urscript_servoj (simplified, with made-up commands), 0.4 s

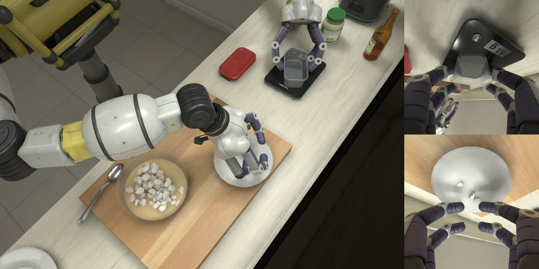R joints 99 19 -95 72 90 -62 -73, 951 -27 92, 39 30 -87, -62 79 0, 34, tips 29 -30 210, 29 30 211, -29 30 211, -29 -30 211. L joints 99 60 -103 86 -55 51 44, 862 399 54, 35 -60 -72, 87 50 0, 71, tips 29 48 235, 29 -48 234, -29 -55 234, -29 55 234. Torso joints 592. Camera 1129 -416 1001, -35 33 -88, 79 60 -9
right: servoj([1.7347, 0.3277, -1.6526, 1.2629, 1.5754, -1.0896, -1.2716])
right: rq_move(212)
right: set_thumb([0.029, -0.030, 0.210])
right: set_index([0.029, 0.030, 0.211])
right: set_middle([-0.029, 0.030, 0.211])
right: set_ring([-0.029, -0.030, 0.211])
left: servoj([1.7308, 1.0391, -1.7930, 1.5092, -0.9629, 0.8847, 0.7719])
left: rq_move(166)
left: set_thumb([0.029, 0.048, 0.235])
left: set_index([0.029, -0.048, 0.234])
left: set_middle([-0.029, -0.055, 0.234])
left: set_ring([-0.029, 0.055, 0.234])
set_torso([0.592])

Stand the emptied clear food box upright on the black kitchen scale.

right: servoj([1.7346, 0.3279, -1.6522, 1.2630, 1.5763, -1.0901, -1.2716])
left: rq_move(153)
left: set_thumb([0.029, 0.056, 0.235])
left: set_index([0.029, -0.055, 0.234])
left: set_middle([-0.029, -0.060, 0.235])
left: set_ring([-0.029, 0.061, 0.235])
